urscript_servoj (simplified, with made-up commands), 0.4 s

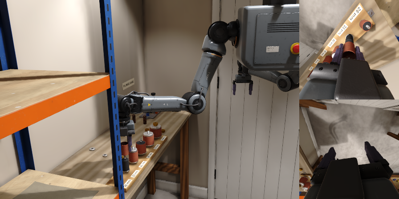R joints 30 -12 -31 74 21 -106 12, 535 8 180, 0 0 -100, 0 -100 0, 94. L joints -15 16 114 83 31 -105 53, -225 669 135, 1 0 -100, -28 96 0, 36. Torso joints 614. Base. Camera -1302 432 668, 96 11 -27, 10 -99 -4
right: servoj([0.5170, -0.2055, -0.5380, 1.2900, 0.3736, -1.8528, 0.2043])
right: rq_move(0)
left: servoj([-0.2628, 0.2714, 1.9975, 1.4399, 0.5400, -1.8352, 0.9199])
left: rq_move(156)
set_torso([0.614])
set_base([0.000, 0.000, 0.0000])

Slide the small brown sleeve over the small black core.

left: servoj([-0.2389, 0.2722, 2.0031, 1.3988, 0.5396, -1.7734, 0.9100])
left: rq_move(183)
